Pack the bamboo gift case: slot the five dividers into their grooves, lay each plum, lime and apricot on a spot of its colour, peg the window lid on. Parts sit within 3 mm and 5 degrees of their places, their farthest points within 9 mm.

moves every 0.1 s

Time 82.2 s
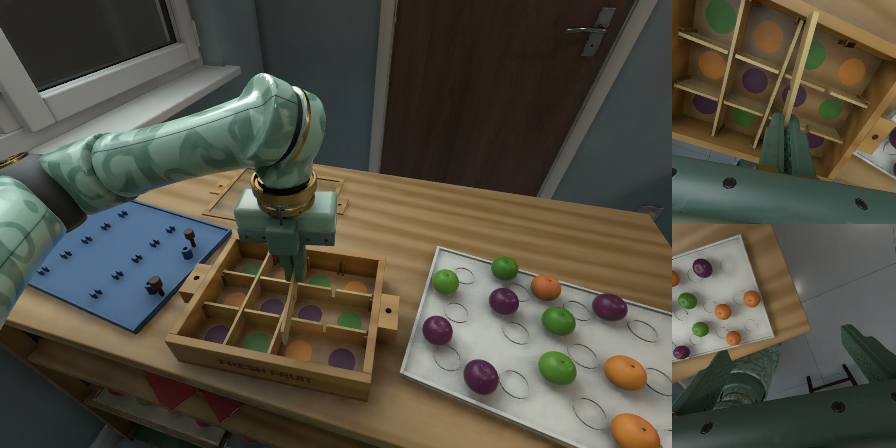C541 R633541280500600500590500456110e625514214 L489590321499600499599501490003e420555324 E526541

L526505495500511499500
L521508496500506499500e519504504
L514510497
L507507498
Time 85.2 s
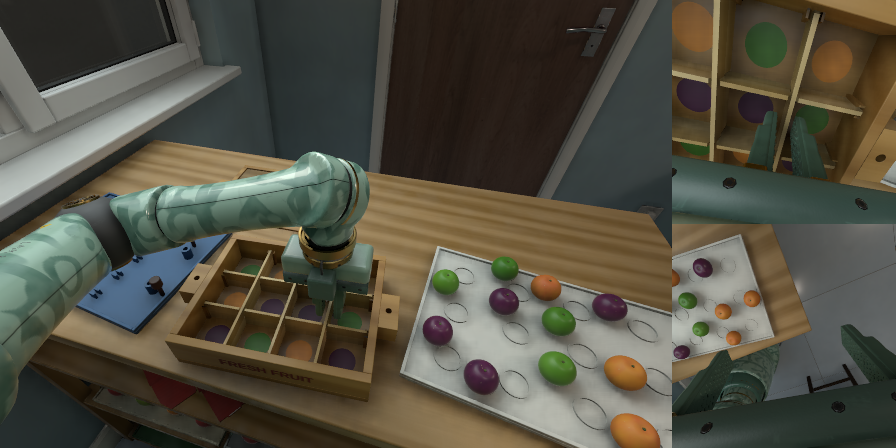C541 R633541280500600500590500456110e625514214 L499608319500600498598500479016e428569323 E526541

L500485500
L500475499
L500469499
L500473499
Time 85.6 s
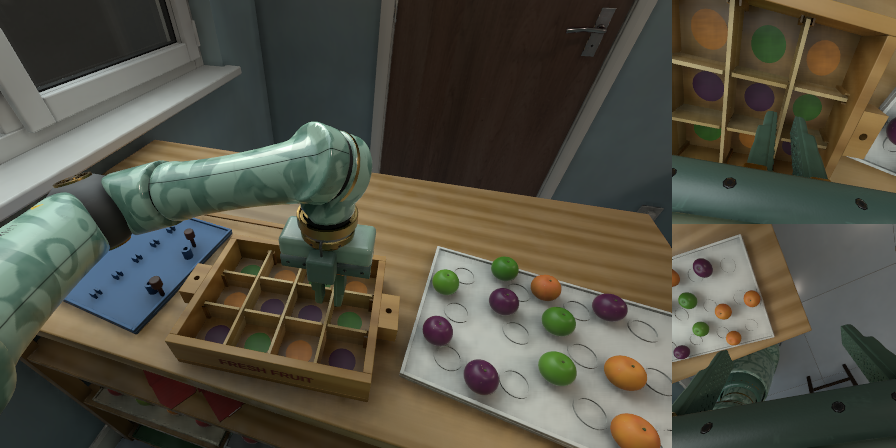C541 R633541280500600500590500456110e625514214 L499598319500600498598500479016e429561326 E526541

L499481500
L499490500e501496501
hold
hold
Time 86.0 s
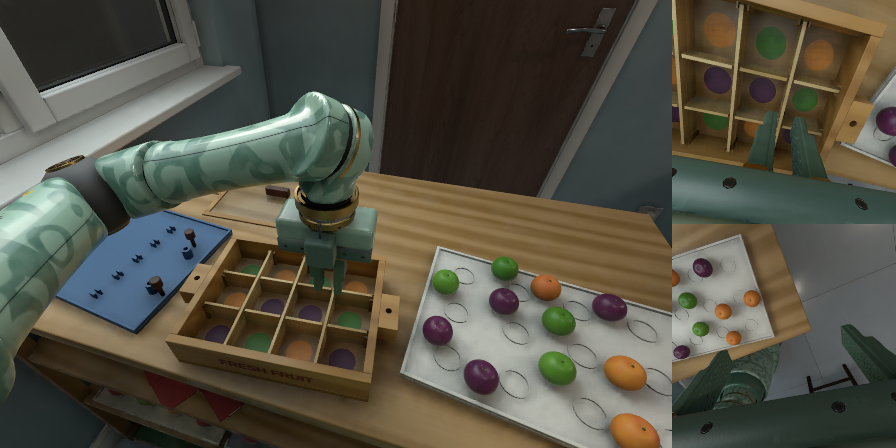C541 R633541280500600500590500456110e625514214 L499593320500600498598500479016e429557326 E526541

hold
hold
B500493500
B501482500
B502469500
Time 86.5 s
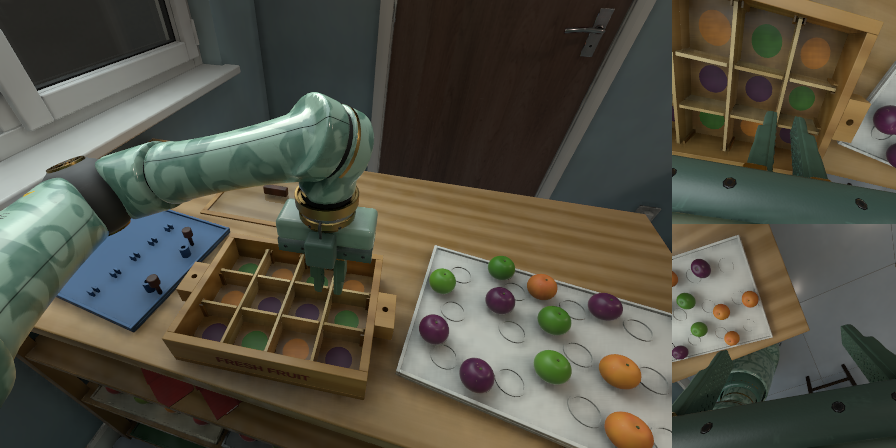C541 R633541280500600500590500456110e626514213 L499593320500600498598499479016e430558326 E526541

B502458500
B503451501
B503446501
B503444500
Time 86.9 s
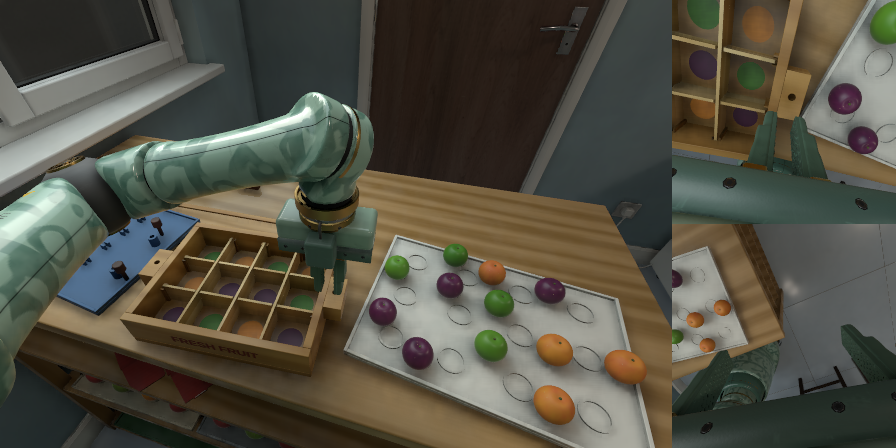C541 R633541280500600500590500456110e625514213 L499593320500600498598500479016e430558326 E526541

B503445500
B503450500
B502458500
B502468500
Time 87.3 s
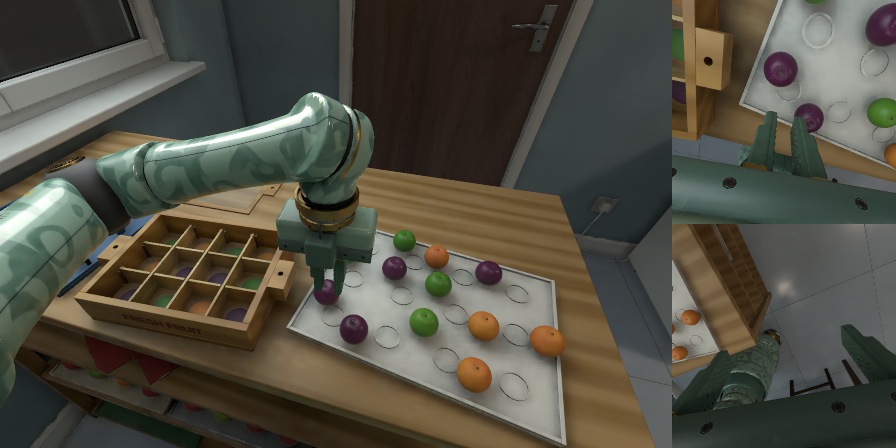C541 R633542281499600500590501456110e625514214 L499593320500600498598500479016e429557327 E526541

B501480500
hold
hold
L499500500500500500537 B500500500
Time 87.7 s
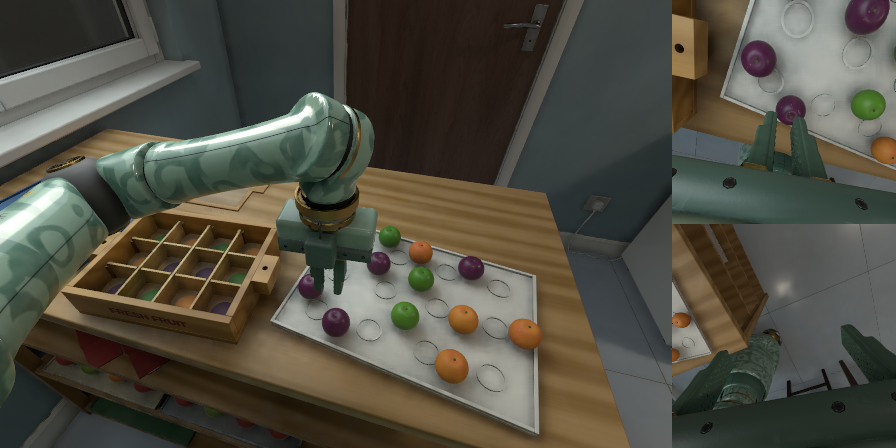C541 R633541281500600500590501456110e625514214 L499593320500600498598500479016e429557327 E526541

L504500497500503500500
L511500494500506500500
L518501490500510500500
L525502487500514500500
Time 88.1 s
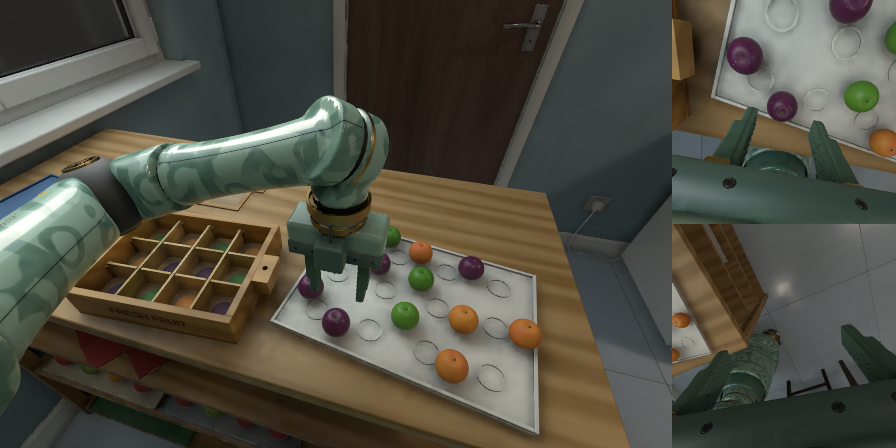C541 R633541280500600500590500456110e625514214 L503594317499600498596500471053e434558327 E526541

L530502485501516499500
L531502484501517499500
L530502484500517500500
L530502484500517500500e533501498
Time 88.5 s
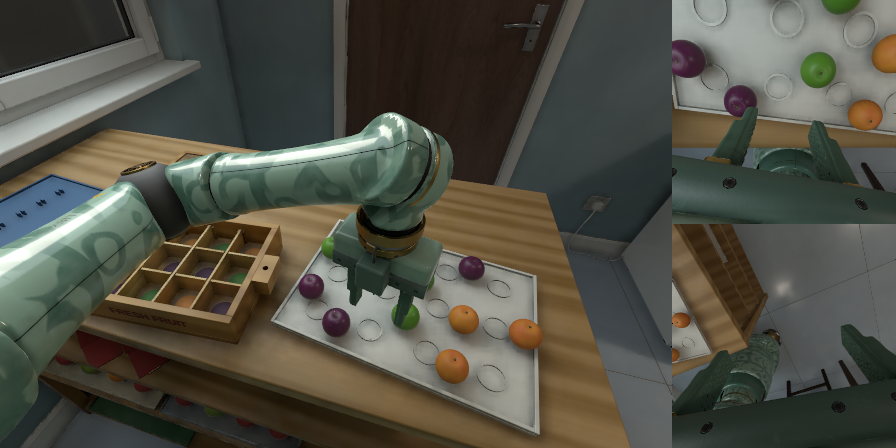C541 R633541280500600500590500456110e625514214 L516595311499600499585500448053e449560327 E526541

L531503484500517499500
L530502485500517499500
L527502486500517499500
L523502488500517499500
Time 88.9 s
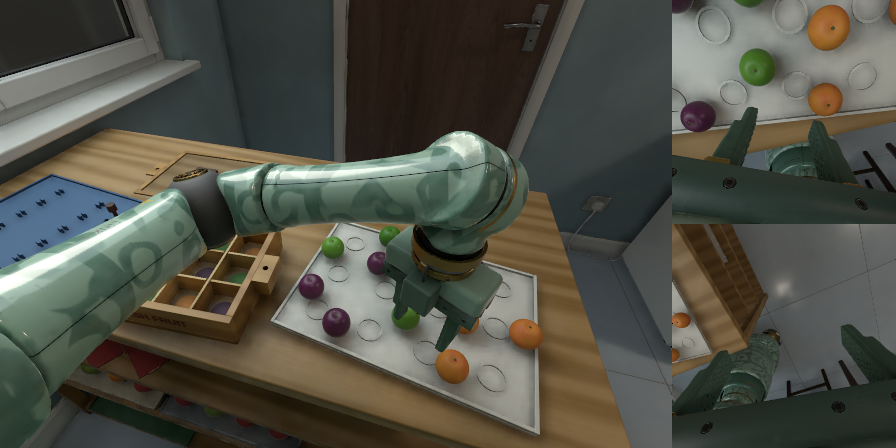C541 R633541280500600500590500456110e625514214 L529596304499600498569499427053e463561325 E526541

L521503489501515499500e520501494
L519505490501512499500
L515507492500507499500
L511509494
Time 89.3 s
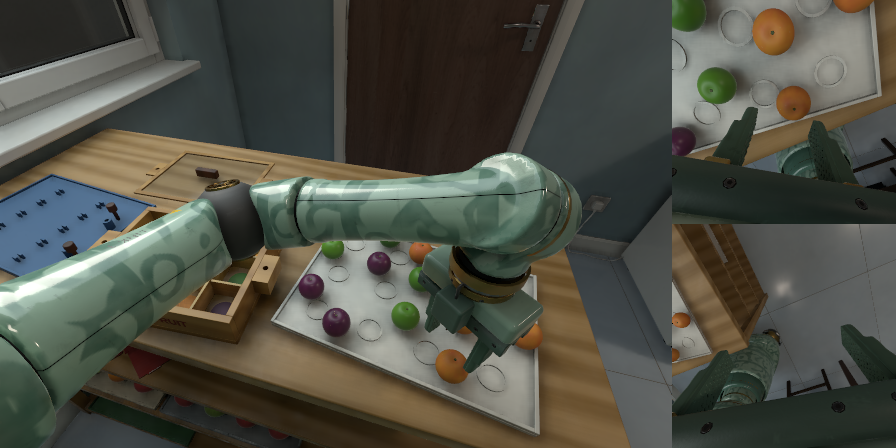C541 R633541280500600500590500456110e625514214 L538598300500600499554499416053e471563322 E526541

L506506496
L502502498
hold
hold
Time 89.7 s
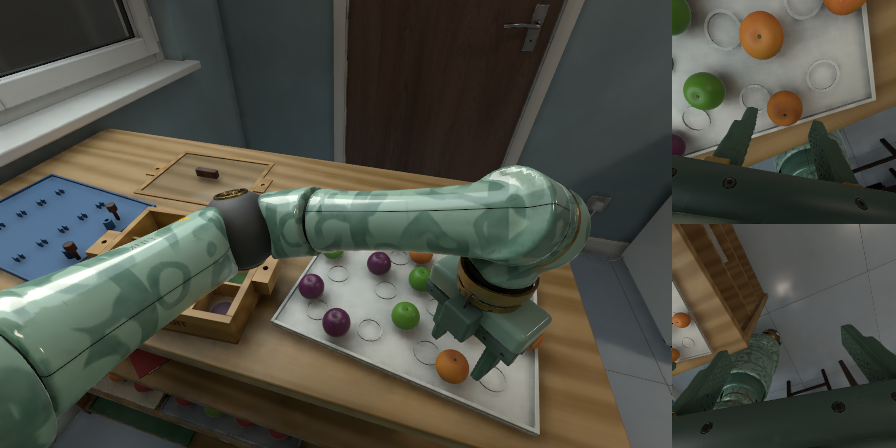C541 R633541280500600500590500456110e625514214 L540600299500600499554499416053e473565321 E526541

L500504500500500500497
L500509499501500501496
L500513499
L500514499500500500497
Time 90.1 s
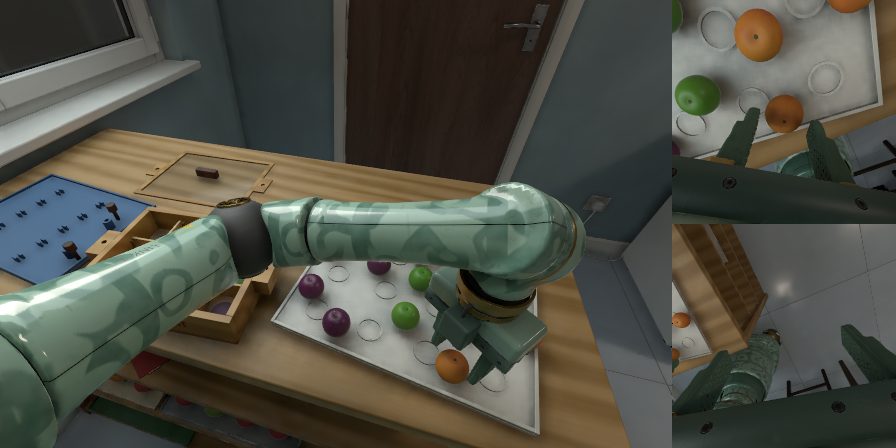C541 R633541280500600500590500456110e625514214 L540605299499600499554500416046e473567320 E526541

L499514499
L499511500500500500497
hold
L500501500500500500497
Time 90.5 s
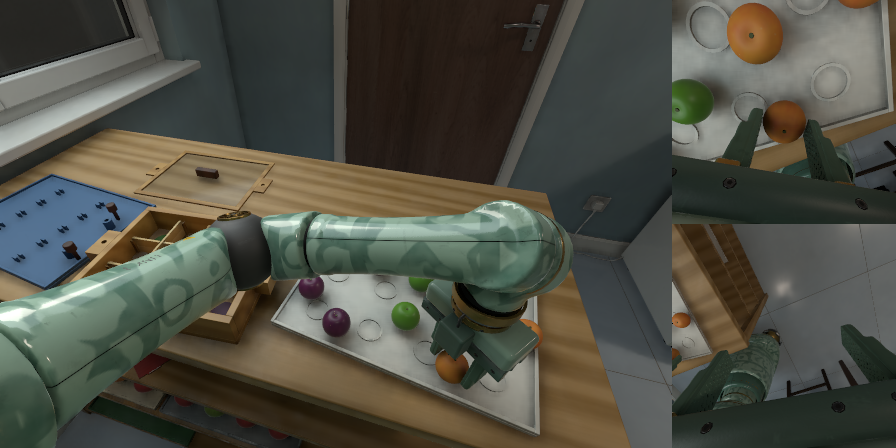C541 R633541280500600500590500456110e625514214 L540608299500600499554500416042e472571318 E526541

hold
hold
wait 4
L500492499
L499482499
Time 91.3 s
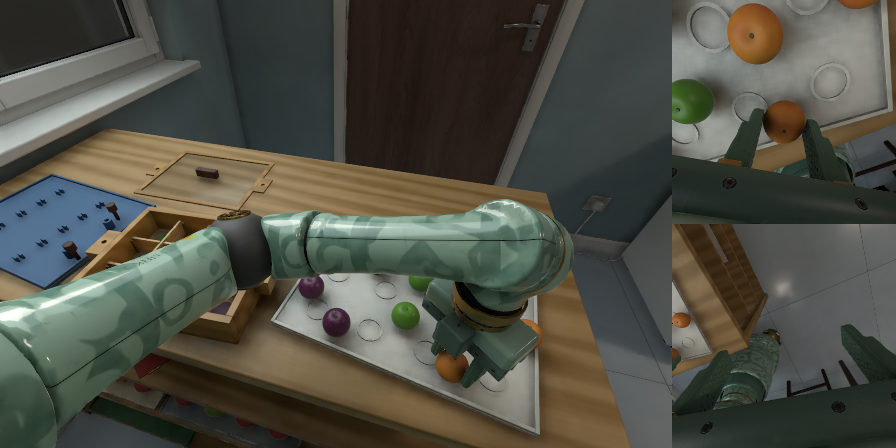C541 R633541280500600500590500456110e625514214 L540607299499600499554499416041e473570319 E526541

L499468500
L496458501e502465510
L488460503500498500500e493466511
L479469505500495500500e483471512
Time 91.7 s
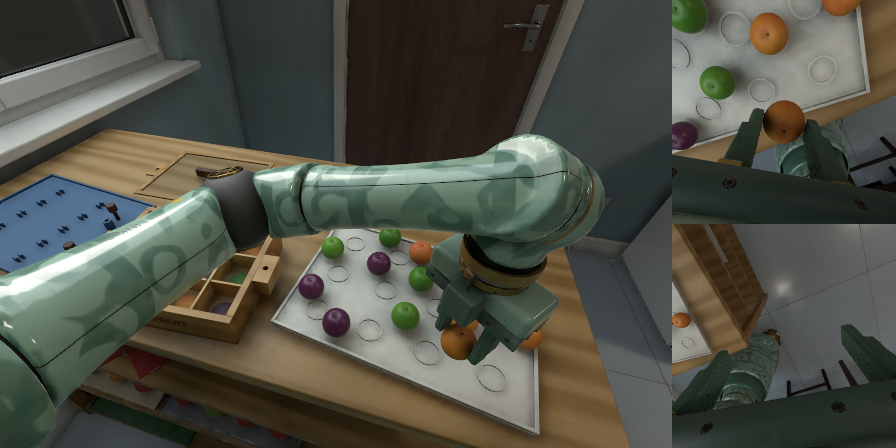C541 R633542281500600500590501456110e625514214 L537592300500600499555500417041e472557323 E526541

L476481506500490500500e479480511
L476492506500485500500
L471498507500483501500
L465500509500483501500
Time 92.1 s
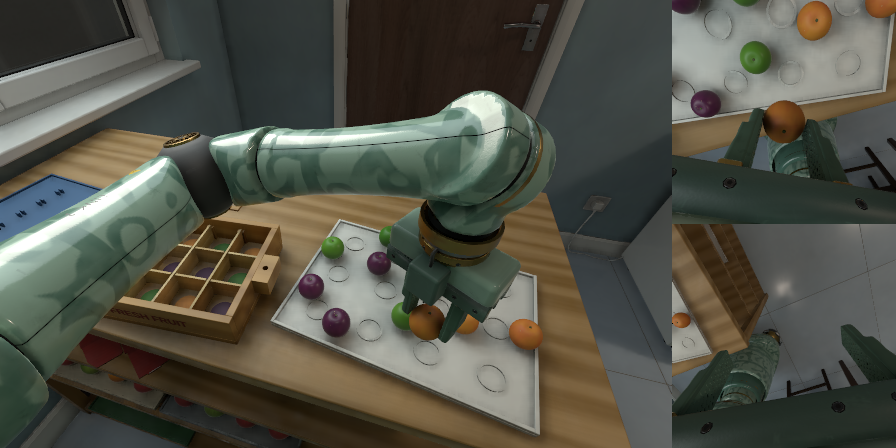C541 R633541280500600500590501456110e625514214 L526587303500600500571500429041e461550328 E526541

L462500510500482500500
L461501510500482500500
L461501510499483501500e458498501
L462501510499483501500e457499499
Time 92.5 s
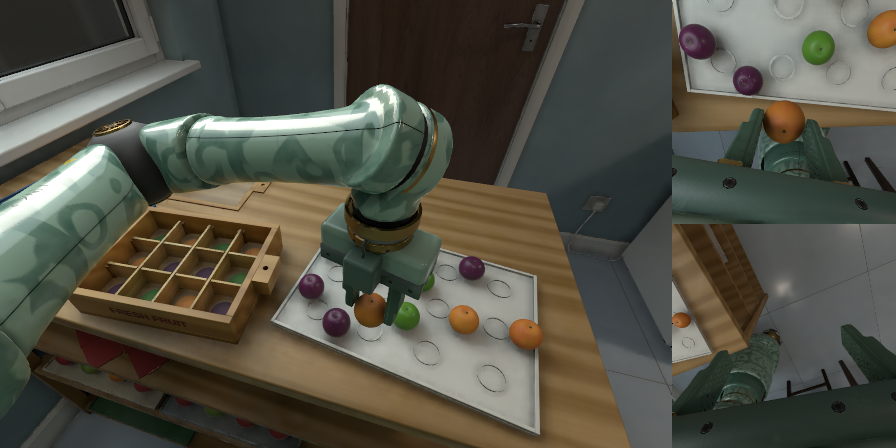C541 R633541280500600500590501456110e625514214 L510587307500600499587500450041e443548329 E526541

L462501510500482500500e458498496
L461501510500482500500
L461501510500483501500
L461501510500483501500
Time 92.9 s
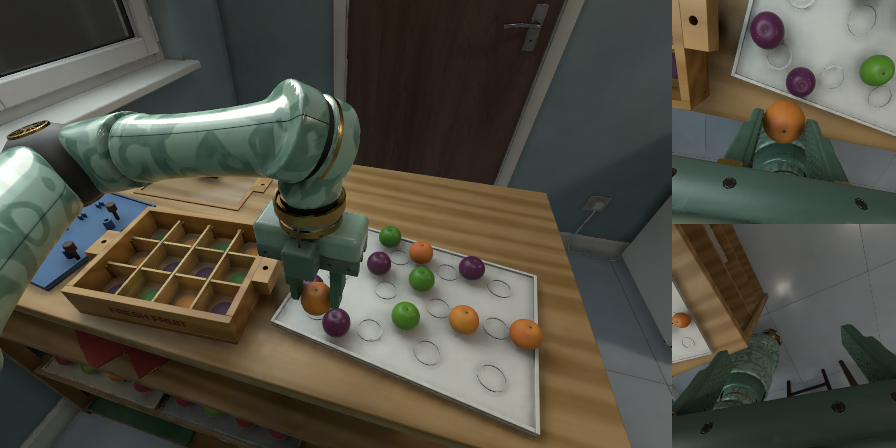C541 R633541280500600500590501456110e625514213 L493588312500600499597500475041e423547326 E526541

L462500510500483501500
L462500510500483501500
L462501510500483500500
L462501510500483500500
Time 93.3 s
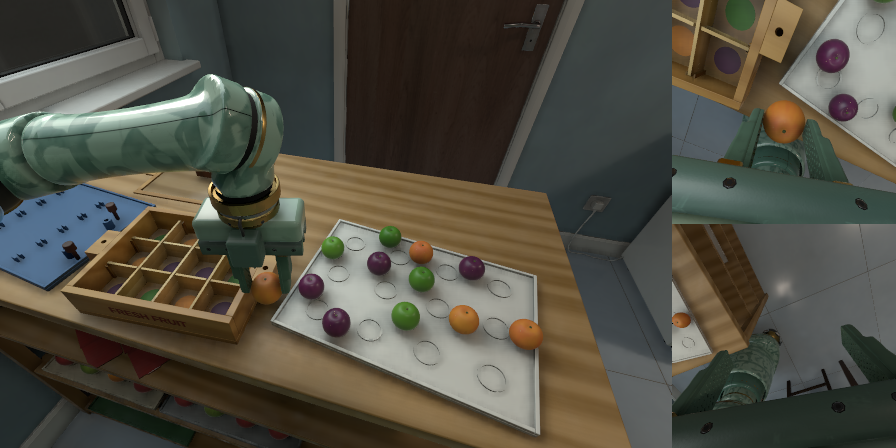C541 R633541280500600500590501456110e625514213 L476588316500600499600500501041e405545319 E526541

L462501510500483501500
L462500510500483501500
L462500510500482500500
L463501509500482500500
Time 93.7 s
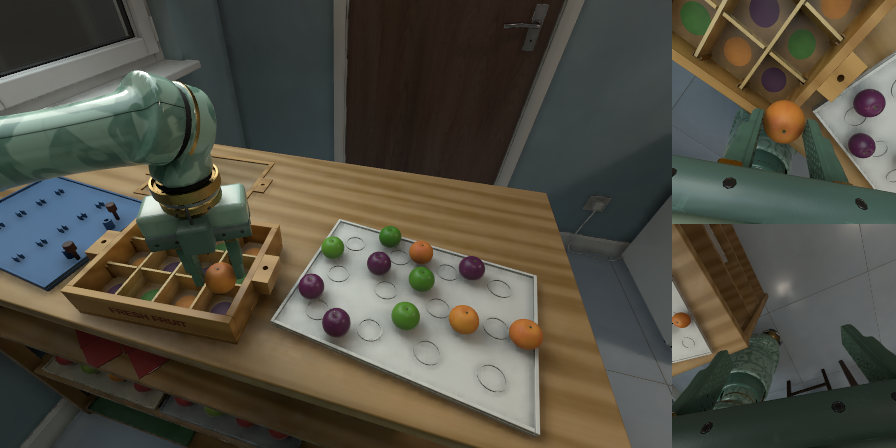C541 R633541280500600500590501456110e625514214 L460589321500600499596500528041e389544307 E526541

L468501508500483501500
L474501507500484501500
L475502506500486500500
L475504506500489500500
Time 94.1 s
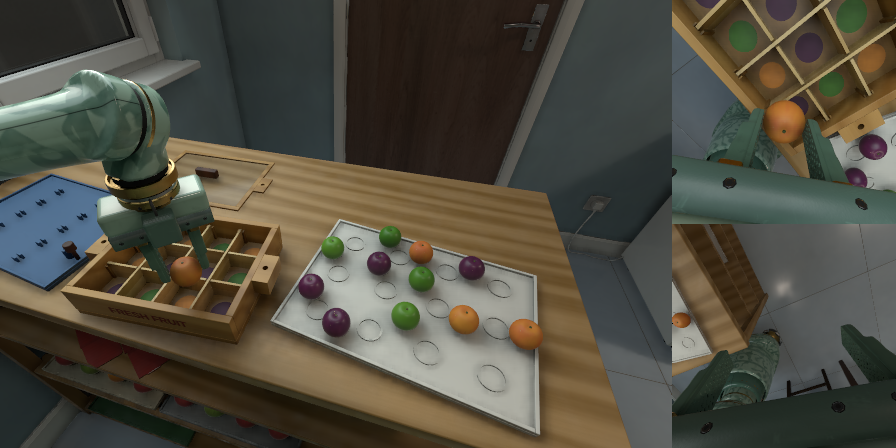C541 R633541280500600500590501456110e625514213 L447589325500600498587501550041e381542296 E526541

L480508505
L487510503500498501500
L493506501
L498501500
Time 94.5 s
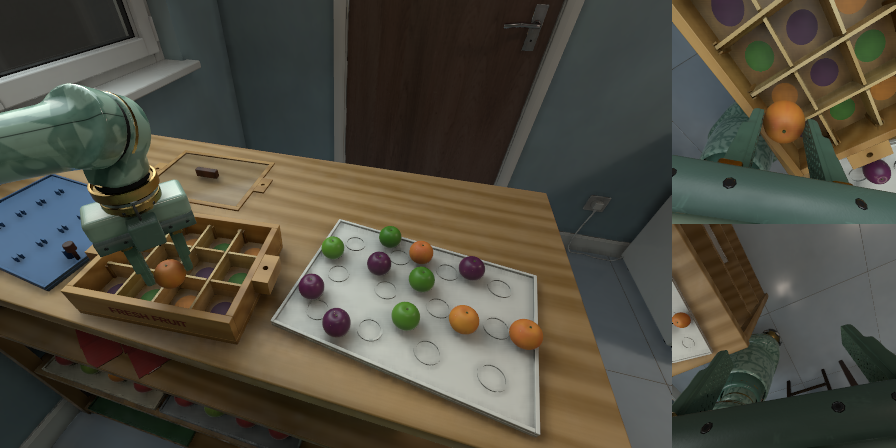C541 R633541280500600500590500456110e625514213 L441593326500600498584501555041e378541292 E526541

hold
hold
L501507500
L501515500
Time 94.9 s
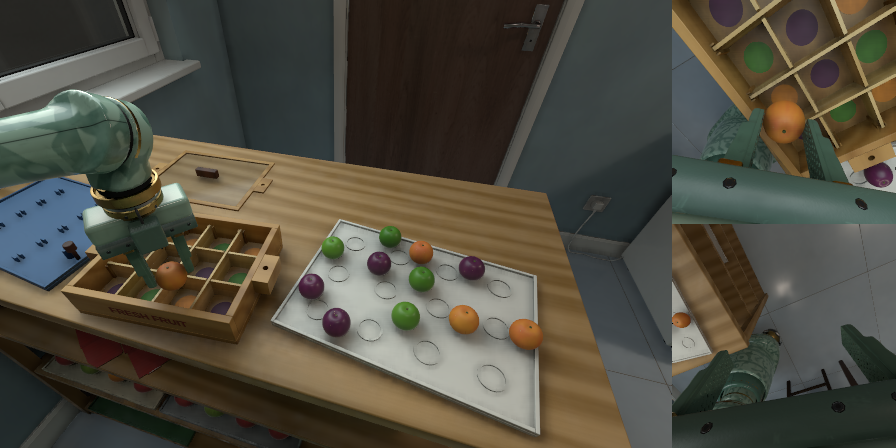C541 R633541280500600500590500456110e625514214 L441595326499600499584501555041e378541292 E526541

L500520499
L500521499501501499500
L500518499
L500514499500500500500
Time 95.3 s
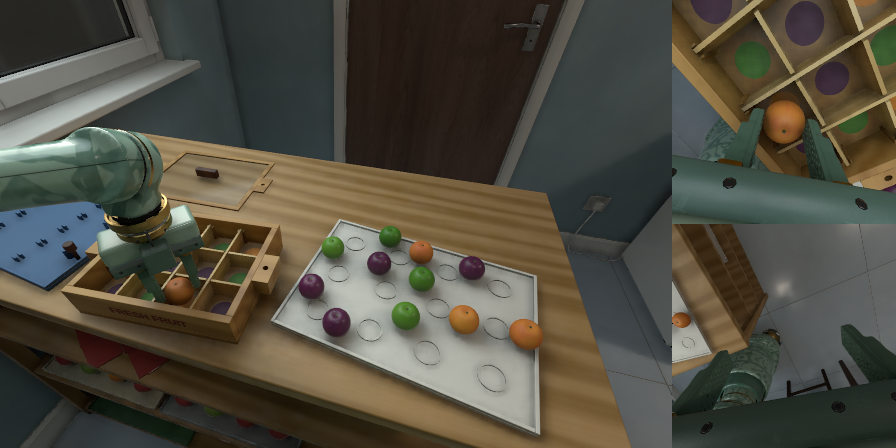C541 R633541280500600500590500456110e625514214 L441604326500600499584500554041e378542292 E526541

L500512500
L500511500
hold
hold
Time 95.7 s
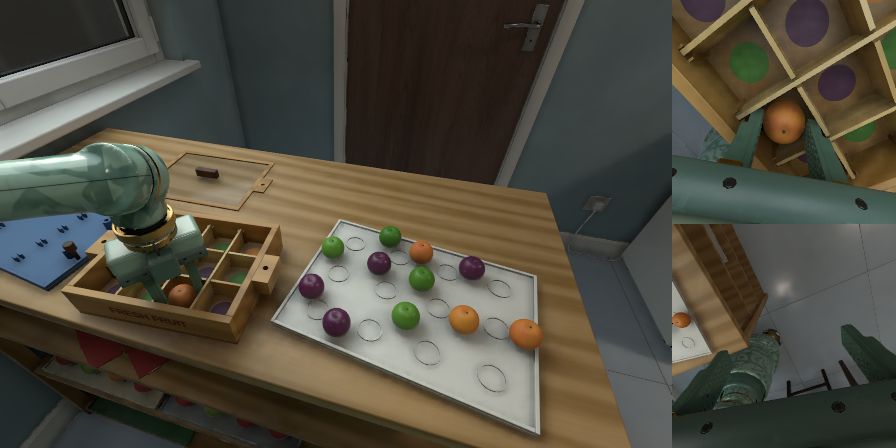C541 R633541280500600500590500456110e625514214 L441607326500600499584501554041e378543292 E526541

L500500500
hold
L500500499500500500503
hold
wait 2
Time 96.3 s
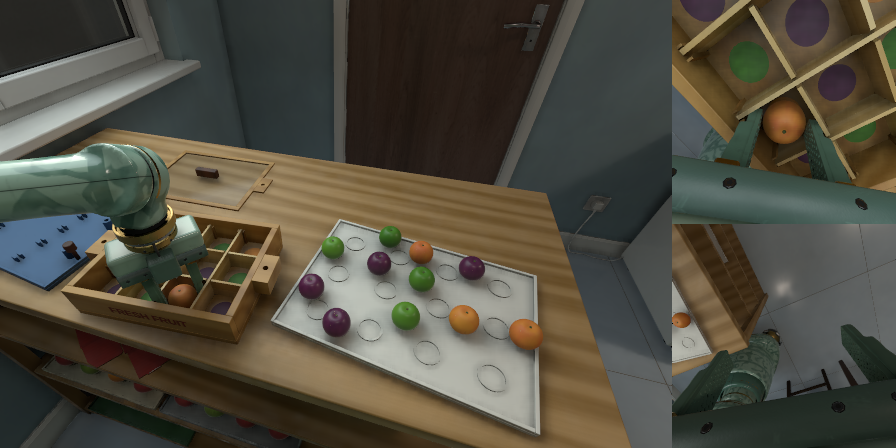C541 R633541280500600500590500456110e625514214 L441607326500600499584501554044e378543292 E526541

hold
hold
L499492500
L500482500
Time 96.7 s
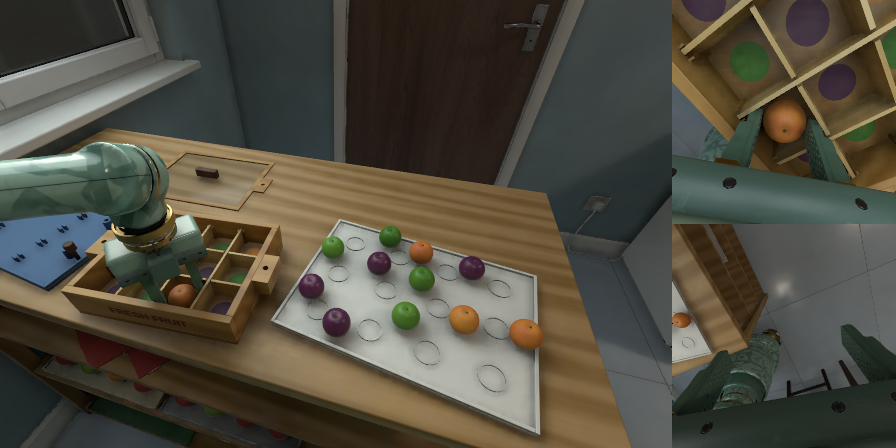C541 R633541280500600500590500456110e625514213 L441606326500600499584501554044e378542292 E526541

L505469499
L512462498500500500509
L528474495
L543490493
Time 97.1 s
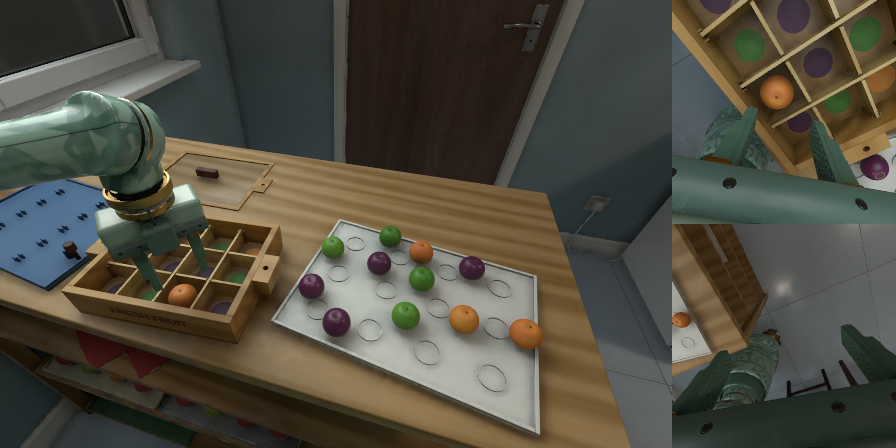C541 R633541280500600500590500456110e625514214 L447594325500600499584501554053e381543297 E526541

L550499492
L551502491e539508539
L551504490e542505536
L551504491
